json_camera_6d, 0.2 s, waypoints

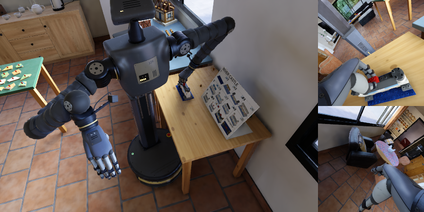R -165 178 640, 8 68 73, 48 61 -63, 96, tips 15 -12 123, 21 106 124, 4 106 125, -13 107 122, -28 104 102. L 192 -187 1478, 7 67 74, 92 -34 22, 11, tips 14 -31 125, 24 -55 126, 6 -59 125, -10 -43 56, -22 -42 51. Base. Camera 1075, -8 -68 -73
{"right": {"position": [-0.165, 0.178, 0.640], "rotation": [0.872, -0.405, 0.276, 0.483, 0.613, -0.625], "gripper": 0.096, "thumb": [0.015, -0.012, 0.123], "index": [0.021, 0.106, 0.124], "middle": [0.004, 0.106, 0.125], "ring": [-0.013, 0.107, 0.122], "little": [-0.028, 0.104, 0.102]}, "left": {"position": [0.192, -0.187, 1.478], "rotation": [-0.397, -0.664, 0.633, 0.915, -0.339, 0.218], "gripper": 0.011, "thumb": [0.014, -0.031, 0.125], "index": [0.024, -0.055, 0.126], "middle": [0.006, -0.059, 0.125], "ring": [-0.010, -0.043, 0.056], "little": [-0.022, -0.042, 0.051]}, "base": [0.000, 0.000, 0.000]}

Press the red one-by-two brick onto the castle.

{"right": {"position": [-0.165, 0.178, 0.640], "rotation": [0.871, -0.405, 0.276, 0.483, 0.613, -0.625], "gripper": 0.096, "thumb": [0.015, -0.012, 0.123], "index": [0.021, 0.106, 0.124], "middle": [0.004, 0.106, 0.125], "ring": [-0.013, 0.107, 0.122], "little": [-0.028, 0.104, 0.102]}, "left": {"position": [0.193, -0.183, 1.482], "rotation": [-0.406, -0.669, 0.622, 0.911, -0.346, 0.222], "gripper": 0.000, "thumb": [0.018, -0.051, 0.119], "index": [0.021, -0.042, 0.121], "middle": [0.006, -0.053, 0.122], "ring": [-0.011, -0.042, 0.056], "little": [-0.021, -0.041, 0.052]}, "base": [0.000, 0.000, 0.000]}
